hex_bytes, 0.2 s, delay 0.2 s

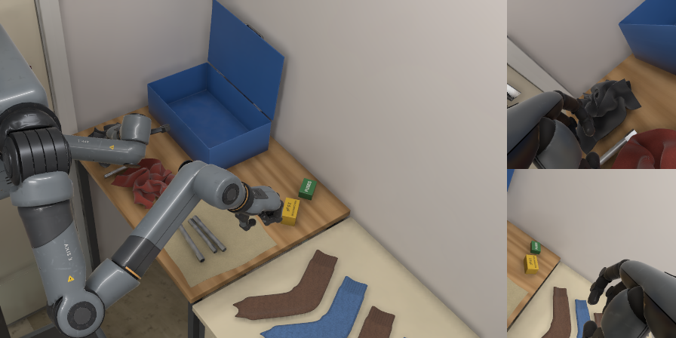R 94 1147 995, 8 100 4, 85 -9 53, 10, tips 17 28 107, 26 65 109, 6 43 75, -13 40 67. L -270 1363 1413, -3 100 4, 57 5 -82, 10, tips 17 -28 108, 26 -65 109, 6 -44 75, -13 -40 67. Base. Camera 2242, 5 70 71, 100 -7 0

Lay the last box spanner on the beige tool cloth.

800800800800800800E4A8008008008008008008008008008008008007E87738907FF7E6681E56800800800800800800800800800800800800800800800
